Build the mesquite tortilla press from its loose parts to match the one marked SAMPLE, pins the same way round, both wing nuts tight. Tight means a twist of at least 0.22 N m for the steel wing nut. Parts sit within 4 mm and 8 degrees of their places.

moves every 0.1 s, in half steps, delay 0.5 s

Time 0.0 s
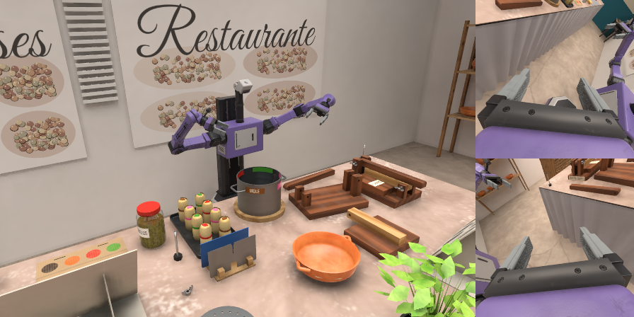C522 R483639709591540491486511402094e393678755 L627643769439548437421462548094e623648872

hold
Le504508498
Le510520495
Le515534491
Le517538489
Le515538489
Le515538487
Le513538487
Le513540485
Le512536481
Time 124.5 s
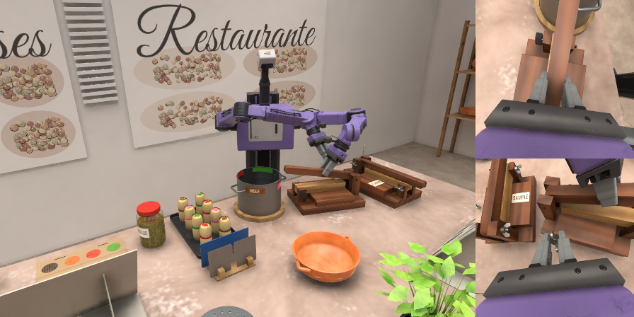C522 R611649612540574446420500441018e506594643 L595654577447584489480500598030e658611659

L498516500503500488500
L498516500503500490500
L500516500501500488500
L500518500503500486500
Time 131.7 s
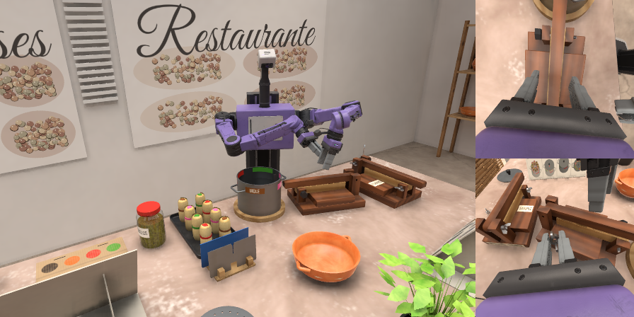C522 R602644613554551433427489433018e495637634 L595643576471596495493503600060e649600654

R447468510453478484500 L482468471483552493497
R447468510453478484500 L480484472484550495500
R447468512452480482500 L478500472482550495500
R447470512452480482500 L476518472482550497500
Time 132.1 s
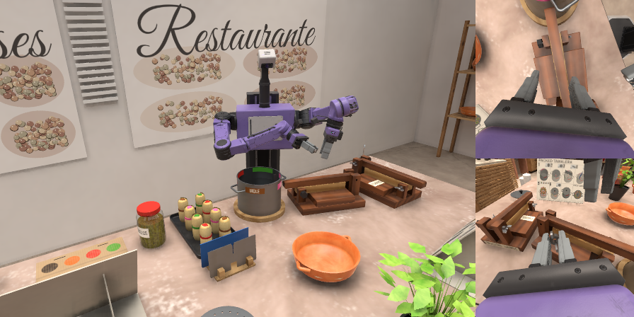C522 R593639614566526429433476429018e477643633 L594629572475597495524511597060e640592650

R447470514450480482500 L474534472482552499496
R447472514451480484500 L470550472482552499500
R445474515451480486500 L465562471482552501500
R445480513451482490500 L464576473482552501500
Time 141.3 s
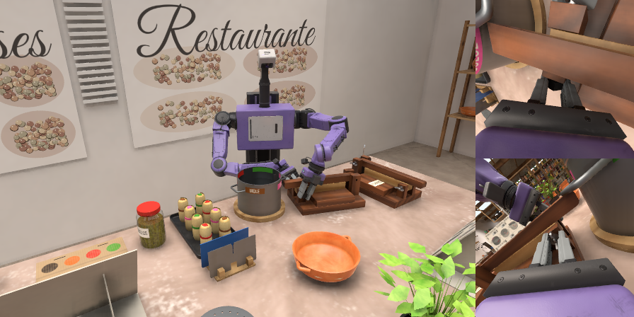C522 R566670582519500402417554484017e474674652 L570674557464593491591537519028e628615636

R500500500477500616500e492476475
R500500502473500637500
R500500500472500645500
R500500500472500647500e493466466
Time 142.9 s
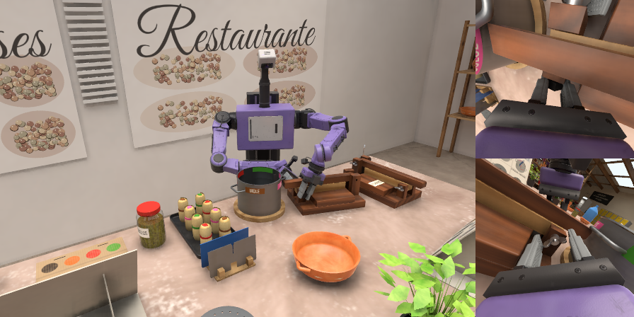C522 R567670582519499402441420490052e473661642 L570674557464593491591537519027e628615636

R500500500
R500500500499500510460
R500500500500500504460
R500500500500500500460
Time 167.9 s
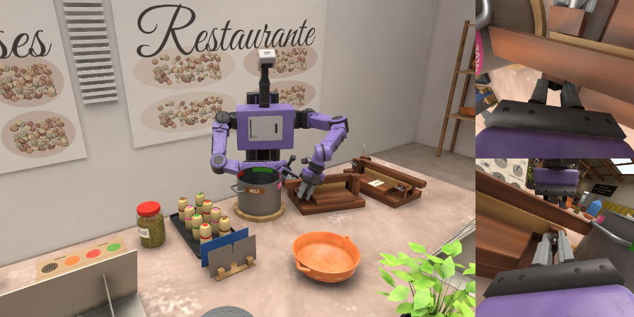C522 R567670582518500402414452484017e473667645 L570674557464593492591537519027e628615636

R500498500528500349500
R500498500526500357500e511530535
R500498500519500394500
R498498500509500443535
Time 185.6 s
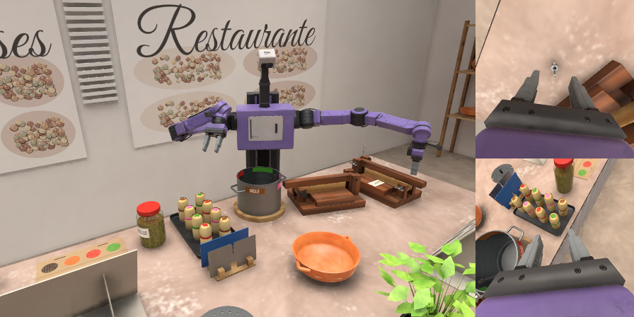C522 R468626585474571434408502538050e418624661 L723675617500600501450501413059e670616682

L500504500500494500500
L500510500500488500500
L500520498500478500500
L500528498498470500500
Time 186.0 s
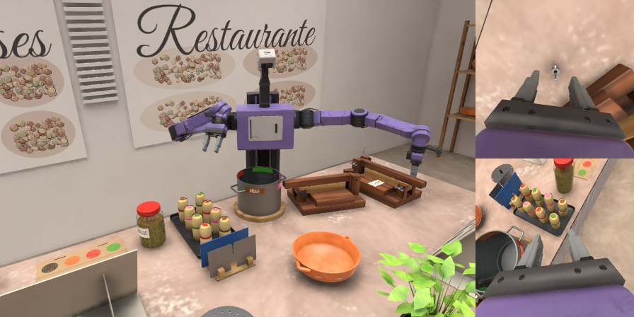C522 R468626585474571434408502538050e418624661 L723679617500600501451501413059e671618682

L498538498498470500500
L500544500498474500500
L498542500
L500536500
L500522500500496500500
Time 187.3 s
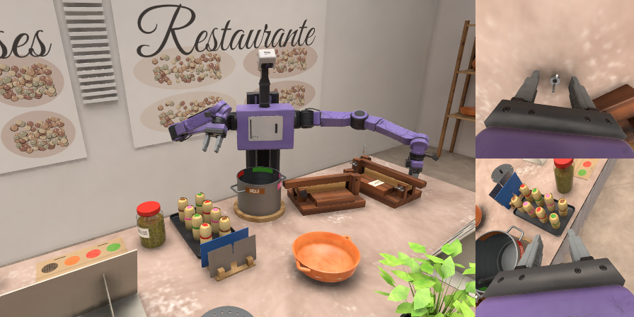C522 R468626585474571434408502538050e418624661 L723689617500600500469500405059e670620680

L500500500500500500470
hold
hold
hold
R500498500500500502500 L500488500
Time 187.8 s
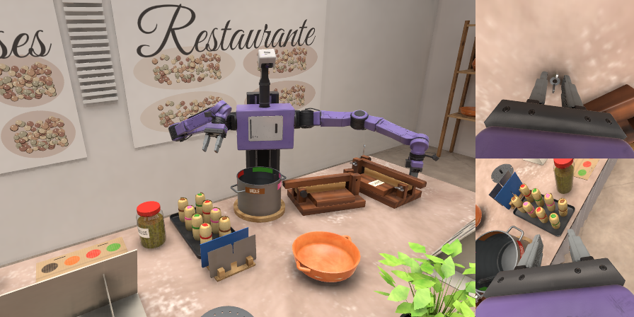C522 R468626585474571434408502538050e418624661 L723689617500600500470500405019e670620680

R500498500502500504500 L500472500
L498440498
L494414497500502500500
R500500500500498502500 L474396482498510496500
L453390466495518492500
L429394448495524486500
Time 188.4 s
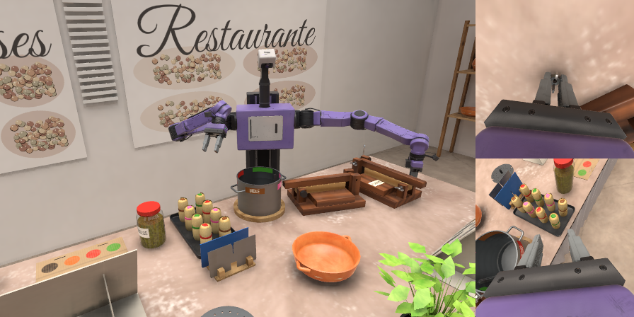C522 R468626585474571434408501538050e419624661 L723689617500600500470500405018e670620680

R498500500500500500500 L417400437493530485500
L408406431493532483500
L406408427491534483500
L402410428491534485500
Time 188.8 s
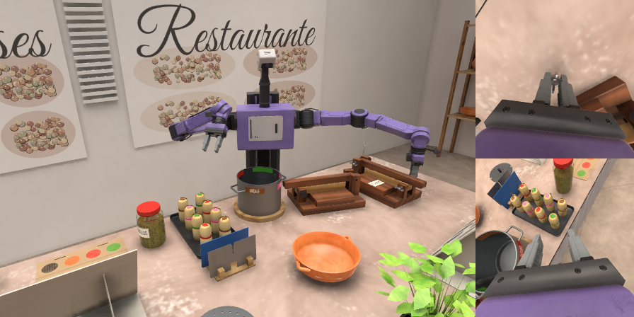C522 R468626585473571435408500538050e419624661 L723679616500600500468500405018e671617682

L398412430489536485500
L394418434489536485500
L388420437487536485500
L383424441487536485500
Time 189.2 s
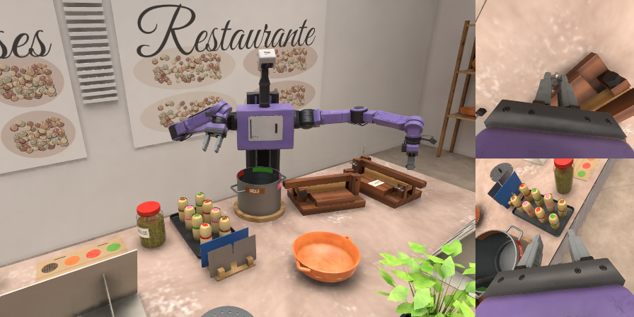C522 R468626585473571435407500538050e419624661 L710662606508600495454500411018e671614685

L379428444485538485500
L375432446485538485500e489478483
L373434448483540487500e488480481
L370438452483540487500
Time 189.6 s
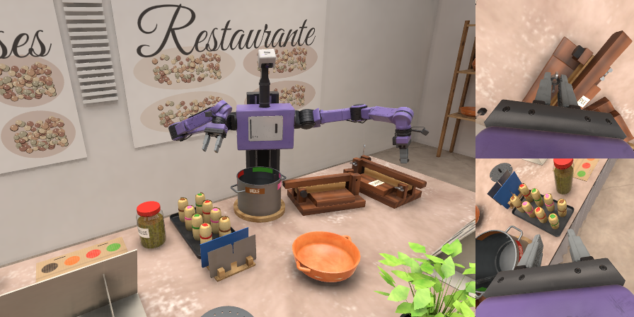C522 R468626585473571435407500538050e419624661 L697650597515598489440500420018e670610684

L364444457481540490500
L359452465479542490500
L355460470479542490500
L352468476477542492500
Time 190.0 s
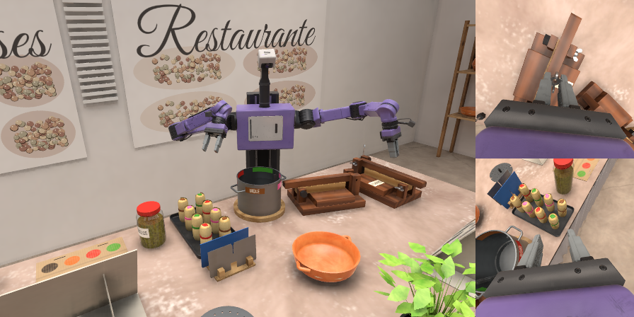C522 R468626585473571435407500538050e419624661 L679639588519596478426500433018e669606682

L350472480477542492500
L347478489477544494500
L347482494475544494500
L346490505476544496500
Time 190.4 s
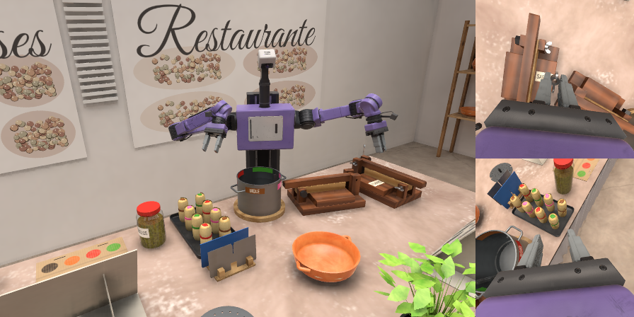C522 R468626585473571435407500538050e419624661 L659630581520592465413500450018e667603679

L347496513476544498500
L349502520476544500500
L353504524478542500500
L370506525480538500500
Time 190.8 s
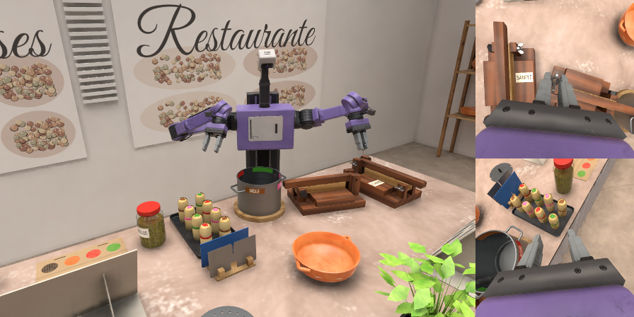C522 R468626585473571435407500538050e419624661 L637626578515586451405500470018e665601677

L389504521482532501500
L419504517488524501500
L445502511492516501500
L468502507
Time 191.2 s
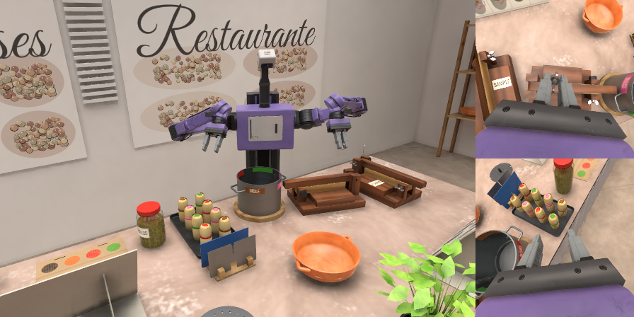C522 R468626585473571435407500538050e419624661 L614624579505579439400500492018e664600675

hold
L492500503498502502500
L498500500
hold
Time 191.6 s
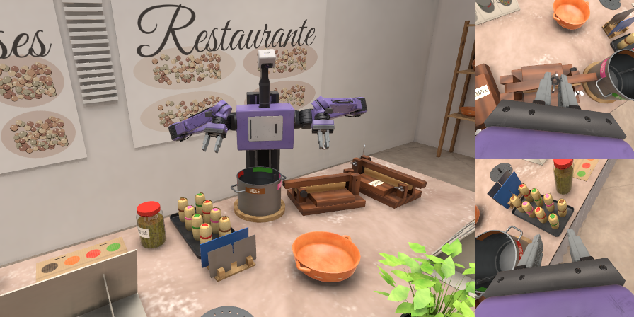C522 R468626585473571435407500538050e419624661 L595625582493572431400500510018e663599673

hold
hold
B500500505
B500500513
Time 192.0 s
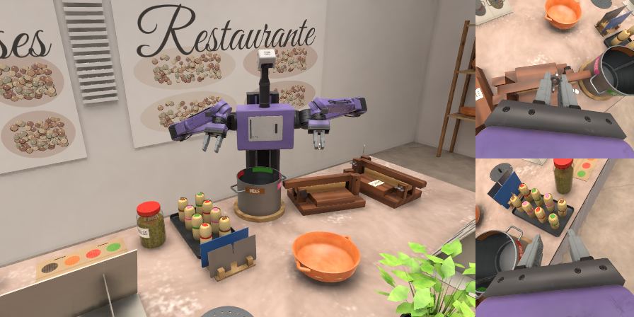C522 R468626585473571435407500538050e419624661 L591625583490571430401500514018e662599672

B500500524
R504500500 L502500502 B500500534
B500500543
R504500500 L502500502 B500500551
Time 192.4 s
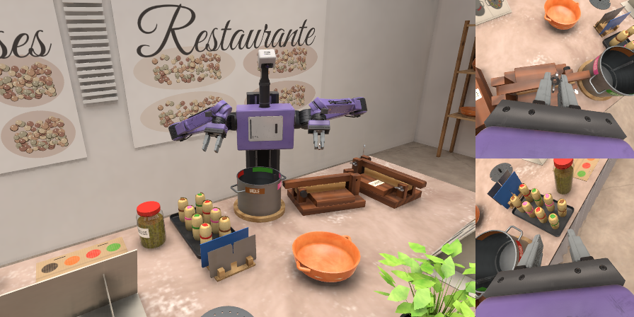C522 R468626585473571435407500538050e419624661 L591625583490571430401500514018e663599672

B500500559
L502498502 B500500566
R504498500 B500500573
B500500578
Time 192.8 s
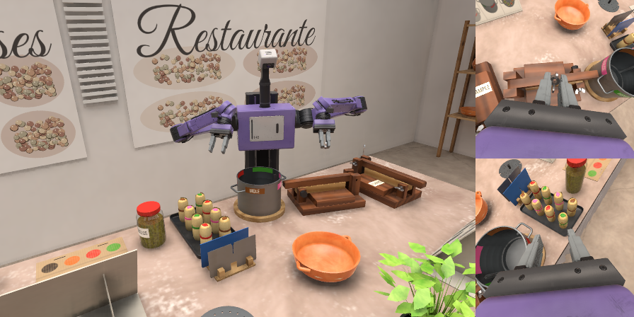C522 R480626579479571433404500529050e425624650 L604625588496571429400500505018e666599683

L502500502 B500500582
L502500502 B500500584
B500500586
B500500587
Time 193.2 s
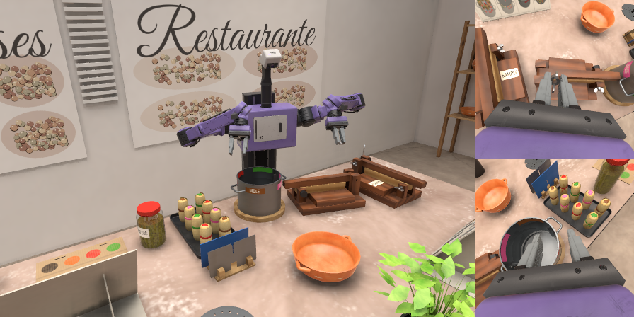C522 R507626571492571430401500512050e440624630 L627625602509571430401500487018e671599707

B500500586
B500500584
B500500581
B500500578
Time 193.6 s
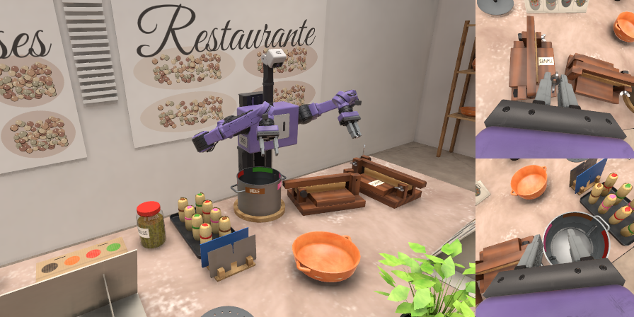C522 R539626567506571430400500491050e457624614 L650625623523571433406500467018e672599731

B500500572
B500500566
R498500500 B500500558
B500500551
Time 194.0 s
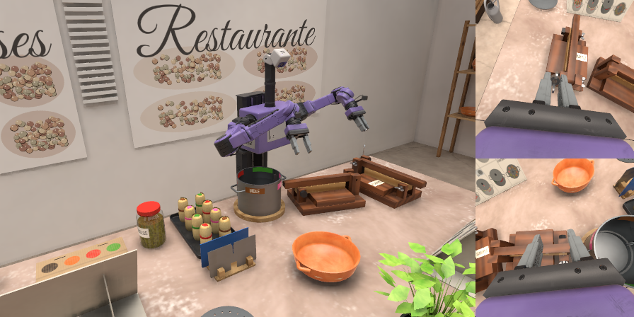C522 R581626573525571434407500464050e493624594 L672625656540571442418500443018e662600770

L498500498 B500500542
R498500498 Le504504496 B500500533
R498500498 B500500523
R496500498 L500498496 B500500513
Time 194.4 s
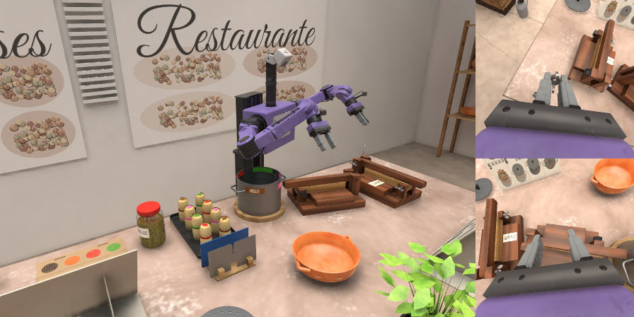C522 R606626582536571439414500449050e513624589 L681625680550571450429499429018e654600788

R496500498 L500498496
hold
R498500498
hold
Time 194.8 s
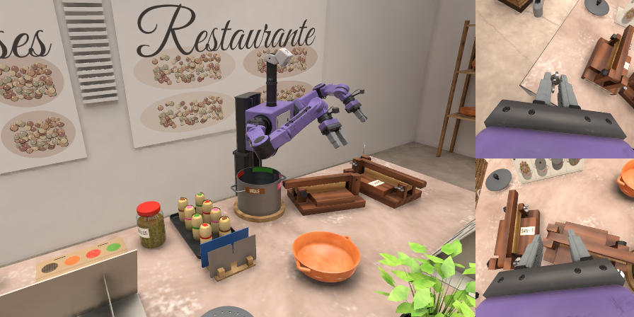C522 R621626590542571444420500439050e529624586 L685625696555571456438499422018e644600802

hold
R511494507498496496500
R525486514495492492500
R551474530493484487500
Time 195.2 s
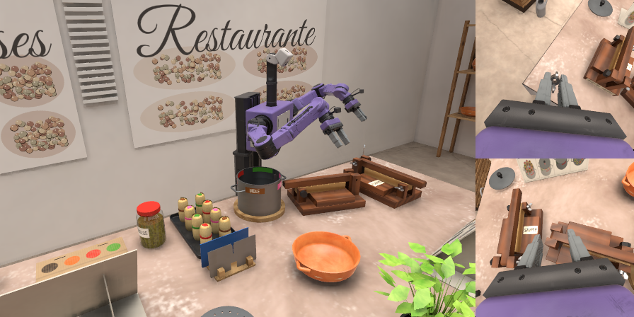C522 R622626591543571444421500438050e532624586 L685625698556571457439500421018e643600804

R576462546488478479500
R595452560486470473500
R608448571483466469500
R611450583483462467500e576530522
R610458593483460467500
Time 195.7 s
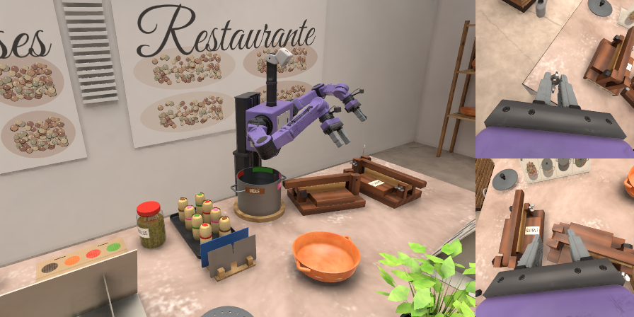C522 R625624593547569445423501436050e534624586 L685625698556571457439500421018e643600804

R605472606483456469500
R600488616484454471503
R593506625486454475500
R583522632486454477503e555562538
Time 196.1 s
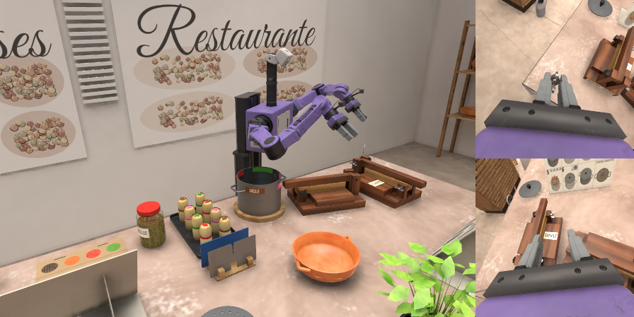C522 R638618601562559448433505426050e541625588 L685625698556571457439500421018e643600804

R571544635489454483500
R559562636491456487503
R547576633493458491500
R539586629493460493500
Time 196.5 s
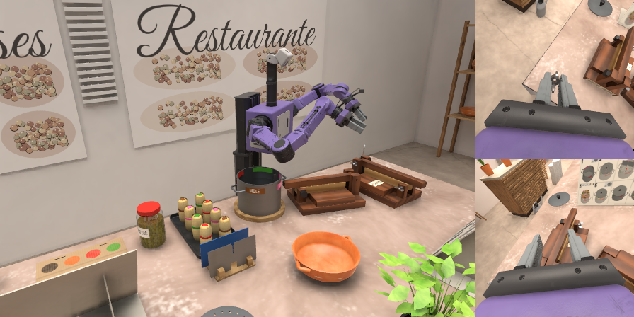C522 R654614616580544459452506413053e552630592 L685625698556571457439500421018e643600804

R532596626494462497500
R526602622496462498503e513570539
R518610619496464500500e509570541
R511614613496466502500
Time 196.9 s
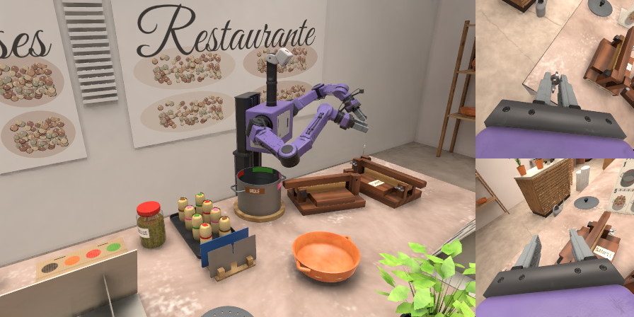C522 R665620636591535476473504404057e560639597 L685625698556571457439500421018e643600804

R505618608498470504500
R501620606498470506500
R499622604498472506500
R498622600498472506500e497556542
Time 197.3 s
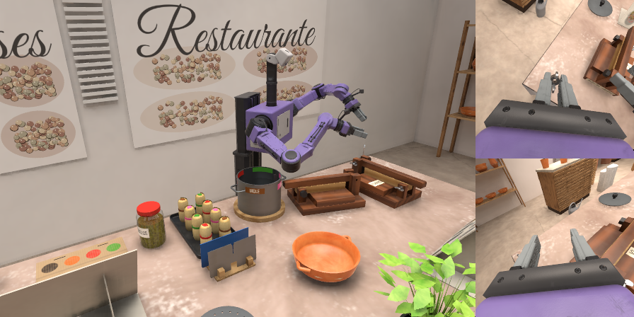C522 R670636657594532496495501400060e564651604 L685625698556571457439500421018e643600804

R505620590498474506500e498554544
R512614575498478504500
R523604554
R529590534
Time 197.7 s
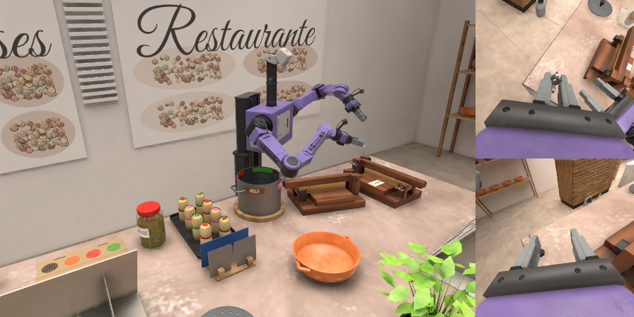C522 R671654673593535510510500401060e564659610 L685625698556571457439500421018e643600804

R528570518
R523550508
R514528503
hold
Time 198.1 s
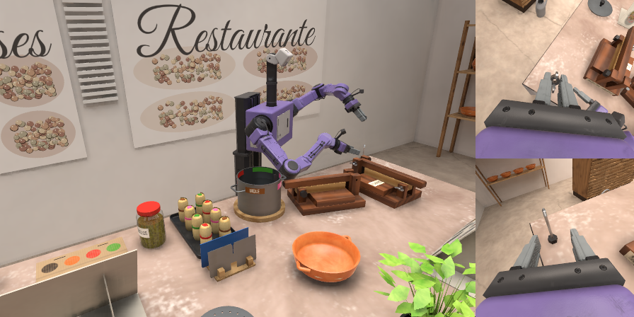C522 R673672685590537520522500402060e564667616 L685625698556571457439500421018e643600804

hold
R500502500
hold
hold
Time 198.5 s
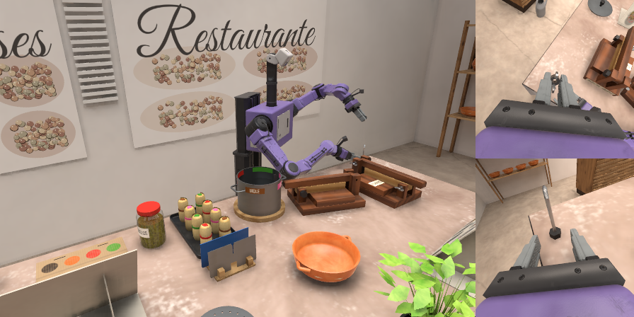C522 R676680688590538521523500403060e565670620 L685625698556571457439500421018e643600804

R502502502500506500500
R506502505500512500500
R513506511500522502500
R519508512500530502500
R529512514502532500500
R537514513502526500500
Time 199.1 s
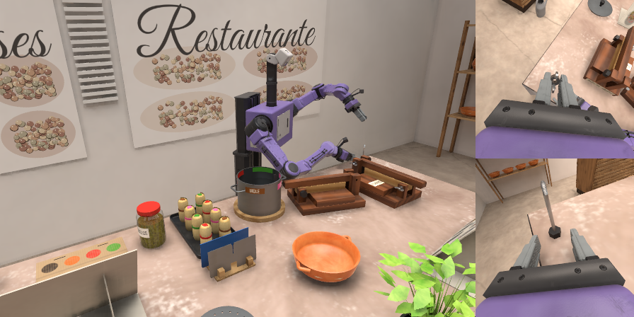C522 R677682688590537521523500403060e565670621 L685625698556571457439500421018e643600804

R545518508500518500500
R546518504
R542516503500504500500
R534514501e512500527
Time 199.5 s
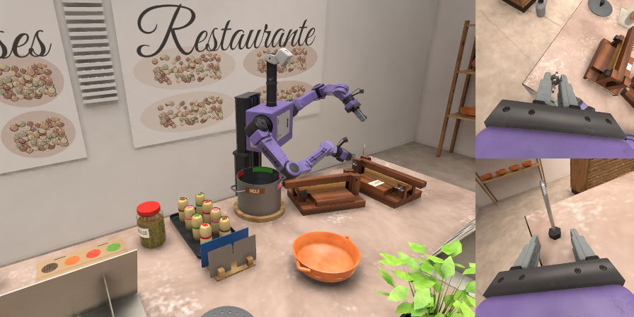C522 R678682689591538514515500401060e567672625 L685625698556571457439500421018e643600804

hold
hold
R504502500
R502500500500500500460
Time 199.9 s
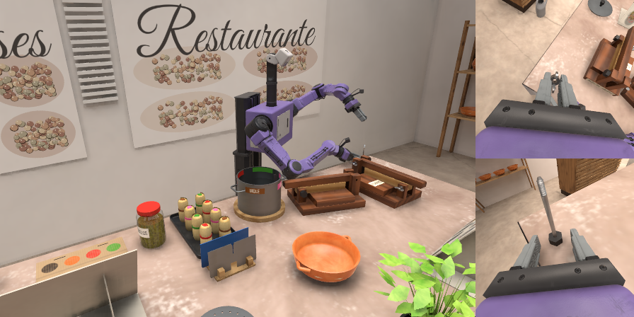C522 R685685690592538503503500400060e571673633 L685625698556571457439500421018e643600804

R502500500500500500460
R500498500500500500460
R500498500500500500473
hold
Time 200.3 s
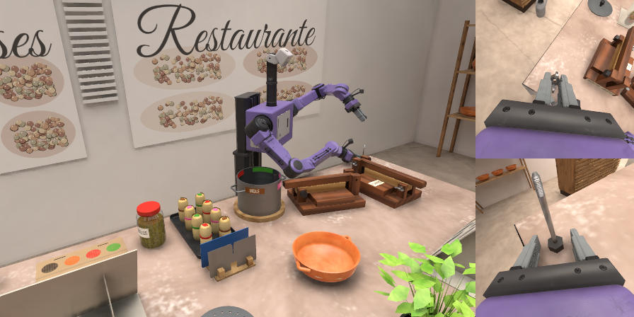C522 R689687691592538503503500400060e573672637 L685625698556571457439500421018e643600804

hold
R500486500
R500470500
R500438498
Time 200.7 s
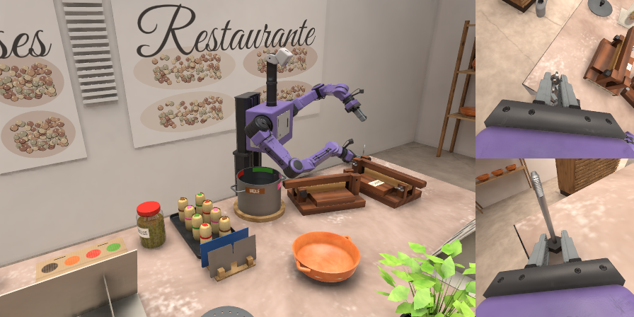C522 R689687691592538503503500400027e573672637 L685625698556571457439500421018e643600804

R503412492496500498500
R513390469487498493500
R525384444477496488500e523448458
R535388417467494485500e518442446
R540394398459494485500e511440441
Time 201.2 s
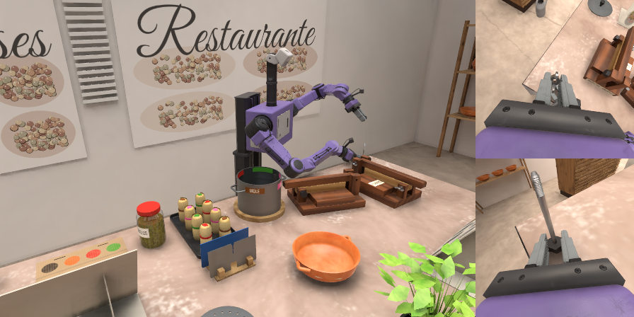C522 R689683691592538503503500400027e574671636 L685625698556571457439500421018e643600804

R537402385453494490500e509430435
R532406377452496496500e505424433
R524412372450498502500e501418434
R519416368448498506500e497416436
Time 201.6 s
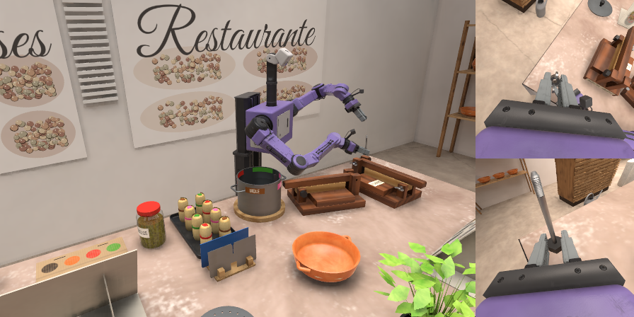C522 R692667684594534501504491400027e577664630 L685625698556571457439500421018e643600804

R513422364449500510500e491416439
R509426363449500512500e487418443
R503432361449500514500e481420445
R499438360449500516500e476426450
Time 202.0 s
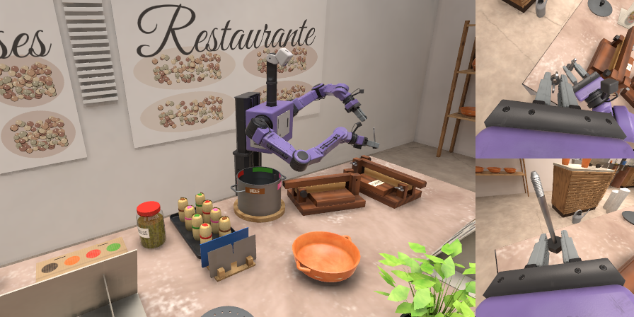C522 R697653667595530496506467406027e579653620 L685625698556571457439500421018e643600804

R493446360449498518500
R487452361452498522500
R481460361452498524500
R477466361454498526500
